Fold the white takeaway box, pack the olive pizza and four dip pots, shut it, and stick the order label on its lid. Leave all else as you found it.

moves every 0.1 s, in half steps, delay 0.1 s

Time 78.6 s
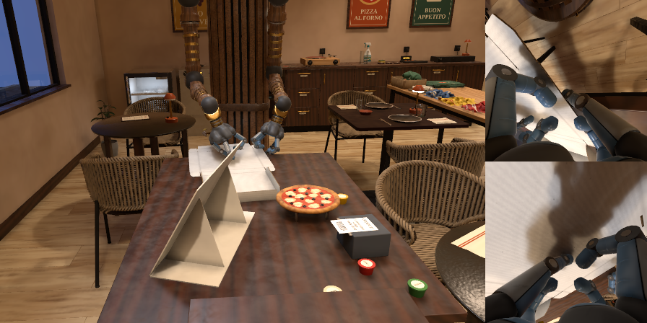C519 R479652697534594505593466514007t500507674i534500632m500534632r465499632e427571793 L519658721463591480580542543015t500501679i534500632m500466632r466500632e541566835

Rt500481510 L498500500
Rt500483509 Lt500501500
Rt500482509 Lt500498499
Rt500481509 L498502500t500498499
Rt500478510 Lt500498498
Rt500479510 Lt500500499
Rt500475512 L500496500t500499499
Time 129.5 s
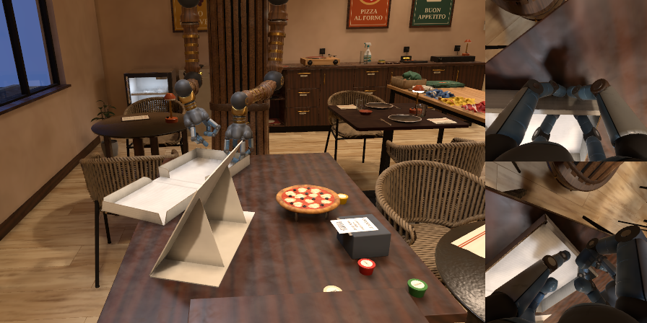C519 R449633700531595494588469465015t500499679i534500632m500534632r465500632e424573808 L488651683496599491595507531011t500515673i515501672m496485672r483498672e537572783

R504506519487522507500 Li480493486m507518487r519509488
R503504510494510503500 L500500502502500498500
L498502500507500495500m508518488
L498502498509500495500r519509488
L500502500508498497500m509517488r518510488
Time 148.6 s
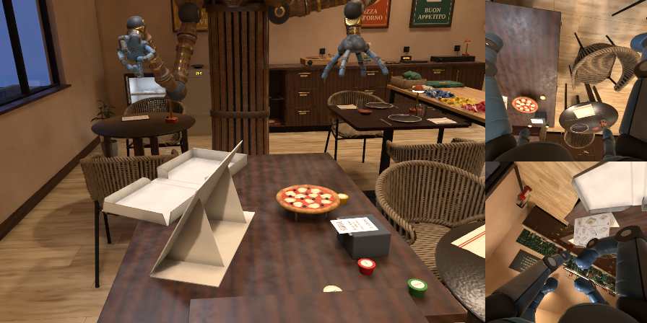C519 R384540638507555417598483497015t500500679i534500632m500534632r465500632e408581755 L616559681502598483558513581195t500637659i638500662m500362662r362500662e653464787

R498544504e500542500 L498542502e500544496
R498542504e498540498 L500540502e500542496
R500542502e498540498 L500542502e500542498
R500542502e498540498 L500540504e500542498
R498544504e500542500 L498542504e500542498
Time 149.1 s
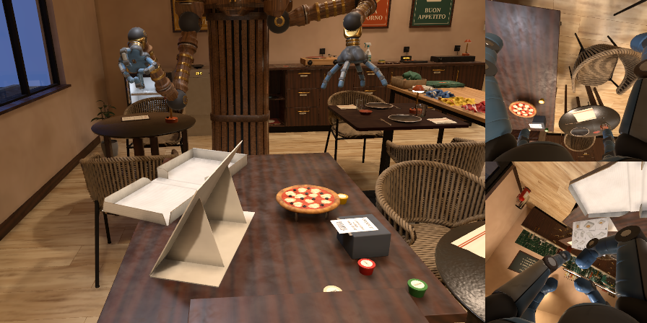C519 R384550638507555417598483497015t500500679i534500632m500534632r465500632e407593755 L617569681503598483558512581195t500637659i638500662m500362662r362500662e653476787

R498542504e500540498 L498542502e500542496
R498544502e500540500 L498544502e500544496
R498542502e500540500 L498542502e500542498
R498540504e500540498 L498538504e500538498
R500542504e500540498 L500540504e500540498
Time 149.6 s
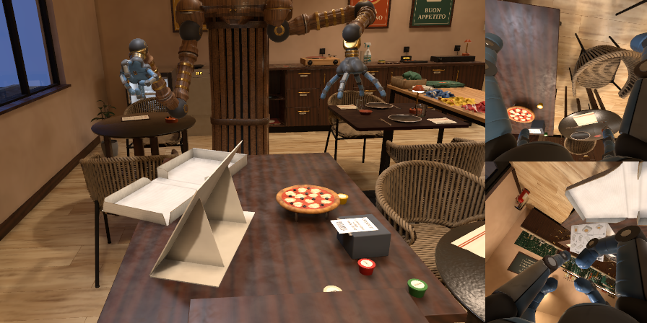C519 R384562639507555417598483497015t500500679i534500632m500534632r465500632e408604755 L616581681503598483558513580195t500637659i638500662m500362662r362500662e653487787

R500542502e498540498 L500540502e500542498
R500542502e498540498 L500542502e500542496
R498542502e500540498 L498542502e500542496
R498544504e500540500 L498542502e500542498
R498542504e500540500 L498540504e500542498
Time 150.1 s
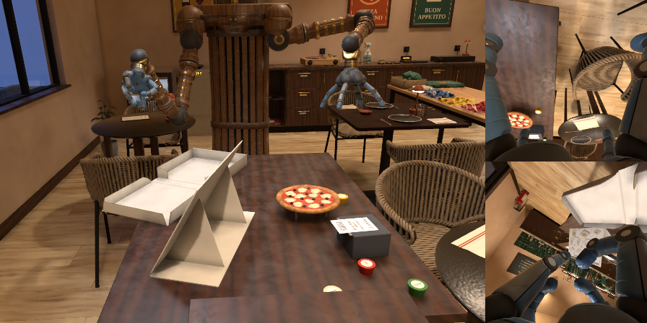C519 R384573639507555417598483497015t500500679i534500632m500534632r465500632e408616756 L616592681503598483558513581195t500637659i638500662m500362662r362500662e653498787

R498540502e500540498 L500540504e500540498
R500540502e498538496 L500540502e500540498
R500540502e498540498 L500540502e500540498
R498542502e500540500 L498542502e500542496
R498542504e500540500 L498540502e500540496
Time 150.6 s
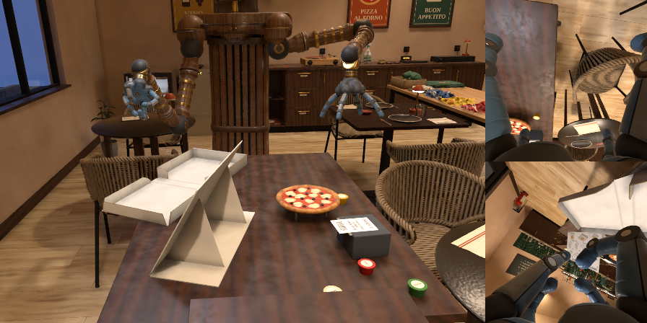C519 R384584638507555417598483497015t500500679i534500632m500534632r465500632e407627755 L617604681503598483558513581195t500637659i638500662m500362662r362500662e653510787

R498542504e500540498 L498540502e500540498
R498542502e498540498 L500540502e500542498
R500538502e498538496 L500538504e500540498
R500532502e499536492 L498530504e498534500
R498524504e497528492 L498522502e498528498
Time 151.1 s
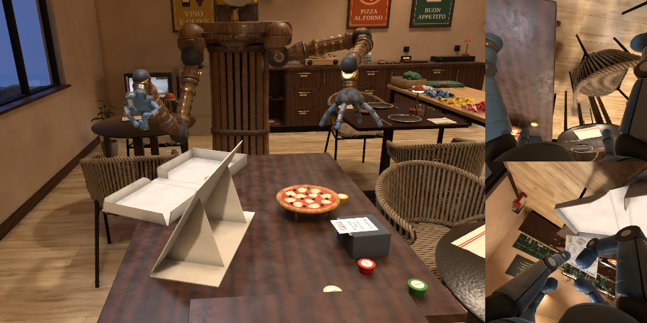C519 R384595638507555417598483497015t500500679i534500632m500534632r465500632e407638755 L616614681503598483558513580195t500637659i638500662m500362662r362500662e653520787

R498518504e498518496 L498516502e500520498
R500510502 L500510502
hold
hold
hold
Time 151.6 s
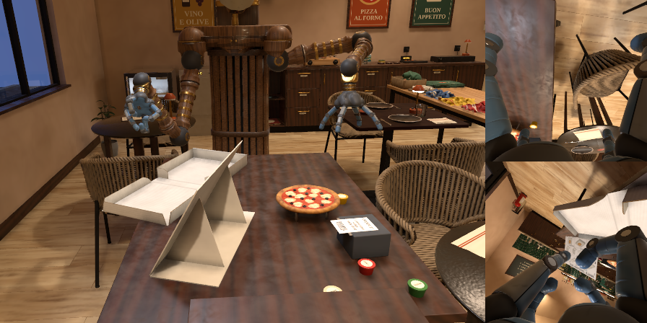C519 R384597639507555417598483497015t500500679i534500632m500534632r465500632e407640754 L617616681503598483558513580195t500637659i638500662m500362662r362500662e653523787

B500500499
B504504493
B511512483
B520520470
B528527459
B535533450
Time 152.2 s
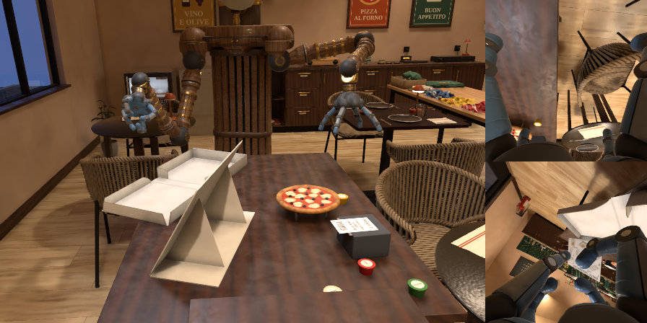C519 R377597639502555416598483491015t500500679i534500632m500534632r465500632e408640752 L612616666501598482563513576195t500637658i638500662m500362662r362500662e656523764

B540538442
B543542435
B546544431
B548544430
B547543431
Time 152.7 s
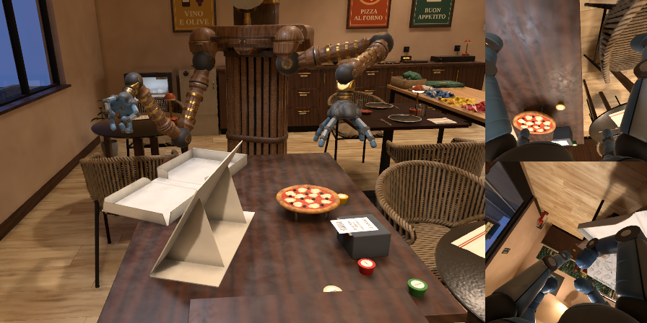C519 R352597644480555419592483465015t500500679i534500632m500534632r465500632e411640746 L585616608497598483581513557195t500637659i638500662m500362662r362500662e654523697

B545541434
R497500506500500500500 B541538439
B535534447
B528528456
B521521467
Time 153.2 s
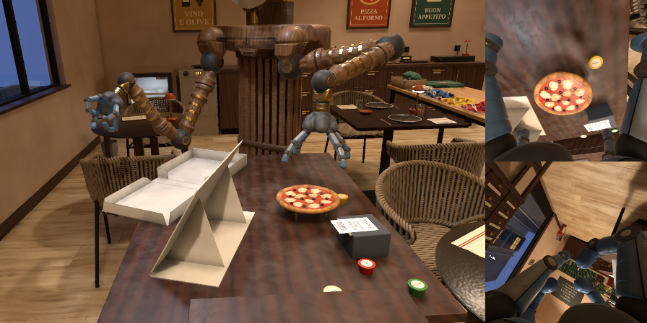C519 R332597652464555425583483448015t500500679i534500632m500534632r465500632e411640740 L554616570494599484591512540195t500637659i638500662m500362662r362500662e638523639

B513514479
hold
hold
hold
R500502502
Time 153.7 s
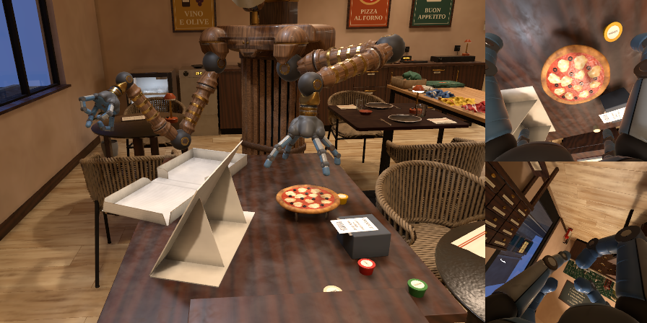C519 R328597656460555427581483443015t500500679i534500632m500534632r465500632e412640739 L546616563493598484593512535195t500637658i638500662m500362662r362500662e635523631

hold
L500502502
hold
hold
hold
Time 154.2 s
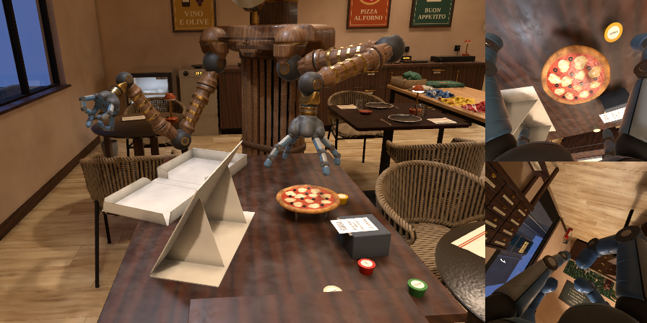C519 R328597656460555427581483443015t500500679i534500632m500534632r465500632e412640739 L545616562493598484593513535195t500637659i638500662m500362662r362500662e635523630

L504524480509500495500t500497503i497500502m500503502r504500502
L509546459517500492500t500495505i494500503m500506503r506500503
L510554451519500490500
L509546459517500492500t500497503m500504501r504500501
L507528475511500493500t500496501i493500504m500506503r508500504
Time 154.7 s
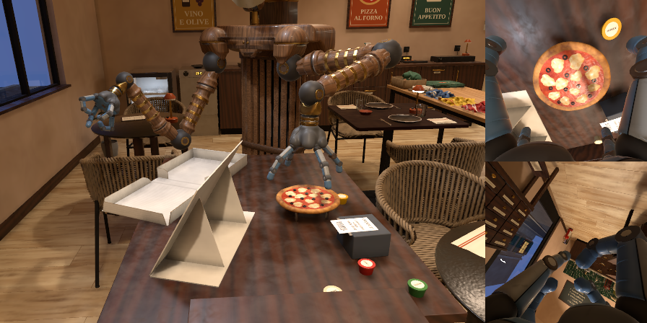C519 R328597655460555427581483443015t500500679i534500632m500534632r465500632e412640739 L548625554498600497593503536195t500632663i632500665m500368665r367500664e626530620

L503514490t500501500i499500500m500501500r501500500e484504484
L500502498t500498502i495500503m500505503r505500503e491494493
Lt500501500i502500498m500498498r497500498
Lm500498499r498500499
Li503500498
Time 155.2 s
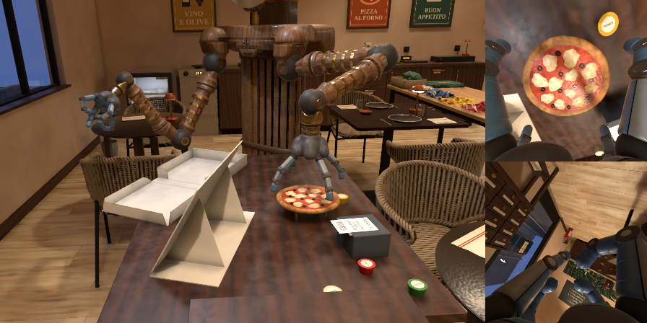C519 R328597656460555427581483443015t500500679i534500632m500534632r465500632e412640739 L548628552500600500593500536195t500630665i629500666m500371666r371500666e624530618

L500506502t500497503i497500503m500503503r503500503
L500526502t500491507i491500507m500510507r510500507
L498548500t500488509i488500508m500511507r512500508
L498554498t500489508i486500509m500511507r514500509
L500548500t500491506i487500508m500512508r512500508e493524491
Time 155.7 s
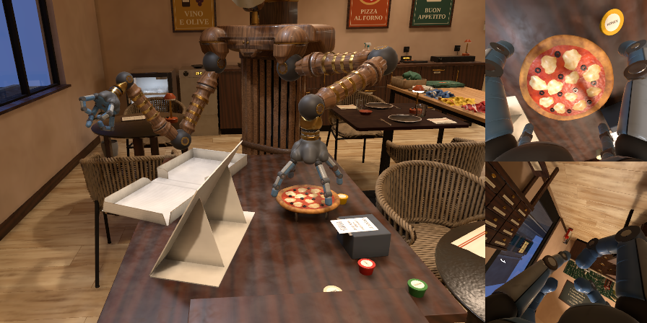C519 R328597656460555427581483443015t500500679i534500632m500534632r465500632e412640739 L548635551500600500593500536195t500621672i621500672m500378671r379500672e623536616

L502528504t500492505i489500506m500511507r511500506
Lt500503497i499500499m500512504r501500500
Lt500499499i491500503m500506501r508500502
Lt500494501i485500505m500511503r514500504
Lt500488505i479499508m500514505r520499507
